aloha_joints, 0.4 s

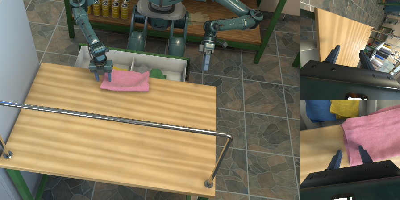R joints 79 40 -87 74 88 -80 29, 551 -241 819, 0 10 -99, -7 99 10, 52. L joints 48 65 -50 129 37 -74 -31, 503 264 946, 76 -1 -65, 65 0 76, 60. Torso joints 339. Base. Camera 1728 38 2210, -61 -1 -79, -11 99 7
[0.842, 1.128, -0.866, 2.252, 0.637, -1.283, -0.545, 0.55, 1.371, 0.702, -1.526, 1.297, 1.534, -1.395, 0.512, 0.47, 0.339, 0.000, 0.000, 0.000]

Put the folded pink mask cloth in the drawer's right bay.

[0.843, 1.126, -0.866, 2.250, 0.637, -1.284, -0.546, 0.55, 1.363, 0.693, -1.541, 1.303, 1.499, -1.383, 0.532, 0.47, 0.339, 0.000, 0.000, 0.000]
